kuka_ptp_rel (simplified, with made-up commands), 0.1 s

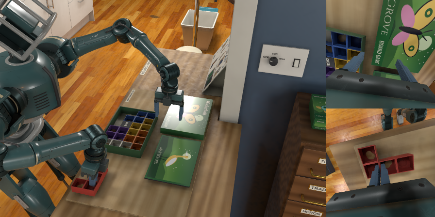R joints 111 54 -115 111 -75 84 -129, 401 -248 46, -14 0 -99, -1 100 0, 4. L joints 114 20 -126 69 -58 75 128, 568 155 76, 0 0 -100, 100 0 0, 90. Torso joints 347. Base. Camera 846 -1043 992, -20 79 -58, 97 25 1

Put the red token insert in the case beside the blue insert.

R: PTP_REL {A1 1.07, A2 -0.01, A3 0.90, A4 -0.13, A5 1.22, A6 1.44, A7 0.57}
R: GRIP(0.1)
